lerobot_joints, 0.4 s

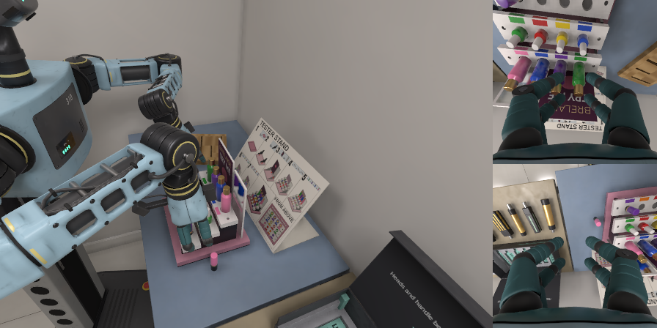R joints 113 67 -100 115 98 -90 -54, 453 -271 310, 15 3 -99, -20 98 0, 30, tips 18 -23 131, 19 23 131, -19 23 131, -19 -23 131. L joints 88 31 -87 125 65 -101 23, 423 77 245, 41 13 -90, -38 93 -4, 30, tips 19 23 131, 19 -23 131, -19 -23 131, -19 23 131. Torso joints 811. Base. Camera 490 -622 767, 11 78 -61, 99 -9 7
{"right_j1.pos": 113.1, "right_j2.pos": 67.4, "right_j3.pos": -99.5, "right_j4.pos": 114.7, "right_j5.pos": 97.7, "right_j6.pos": -90.0, "right_j7.pos": -54.5, "right_grip.pos": 27, "right_thumb_x.pos": 18.1, "right_thumb_y.pos": -23.4, "right_thumb_z.pos": 130.6, "right_index_x.pos": 18.6, "right_index_y.pos": 23.0, "right_index_z.pos": 131.1, "right_middle_x.pos": -18.6, "right_middle_y.pos": 23.2, "right_middle_z.pos": 130.6, "right_ring_x.pos": -18.6, "right_ring_y.pos": -23.1, "right_ring_z.pos": 130.9, "left_j1.pos": 88.1, "left_j2.pos": 31.4, "left_j3.pos": -87.3, "left_j4.pos": 124.9, "left_j5.pos": 65.0, "left_j6.pos": -100.9, "left_j7.pos": 23.4, "left_grip.pos": 27, "left_thumb_x.pos": 18.9, "left_thumb_y.pos": 23.1, "left_thumb_z.pos": 130.8, "left_index_x.pos": 18.6, "left_index_y.pos": -23.2, "left_index_z.pos": 131.2, "left_middle_x.pos": -18.6, "left_middle_y.pos": -22.7, "left_middle_z.pos": 130.9, "left_ring_x.pos": -18.6, "left_ring_y.pos": 22.7, "left_ring_z.pos": 131.0, "t1.pos": 810.8, "forward.pos": 0.0, "left.pos": 0.0, "turn_left.pos": 0.0}

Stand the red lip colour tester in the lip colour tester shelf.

{"right_j1.pos": 113.1, "right_j2.pos": 67.4, "right_j3.pos": -99.5, "right_j4.pos": 114.6, "right_j5.pos": 97.8, "right_j6.pos": -90.2, "right_j7.pos": -54.4, "right_grip.pos": 27, "right_thumb_x.pos": 18.1, "right_thumb_y.pos": -23.4, "right_thumb_z.pos": 130.5, "right_index_x.pos": 18.6, "right_index_y.pos": 22.6, "right_index_z.pos": 131.0, "right_middle_x.pos": -18.6, "right_middle_y.pos": 23.3, "right_middle_z.pos": 130.6, "right_ring_x.pos": -18.6, "right_ring_y.pos": -23.2, "right_ring_z.pos": 130.9, "left_j1.pos": 90.9, "left_j2.pos": 56.1, "left_j3.pos": -82.1, "left_j4.pos": 133.4, "left_j5.pos": 70.9, "left_j6.pos": -101.7, "left_j7.pos": 14.6, "left_grip.pos": 28, "left_thumb_x.pos": 18.5, "left_thumb_y.pos": 23.6, "left_thumb_z.pos": 131.7, "left_index_x.pos": 18.6, "left_index_y.pos": -24.2, "left_index_z.pos": 131.2, "left_middle_x.pos": -18.6, "left_middle_y.pos": -24.7, "left_middle_z.pos": 130.9, "left_ring_x.pos": -18.6, "left_ring_y.pos": 24.7, "left_ring_z.pos": 131.0, "t1.pos": 810.1, "forward.pos": 0.0, "left.pos": 0.0, "turn_left.pos": 0.0}
